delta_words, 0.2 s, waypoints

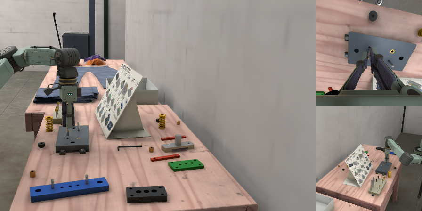R -320 408 1264, 0 100 0, -37 0 93, 7. Base. Camera 497, 1 25 97, 100 -4 0

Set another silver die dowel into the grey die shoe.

R down 1 away 1 tipaway 0 close 2
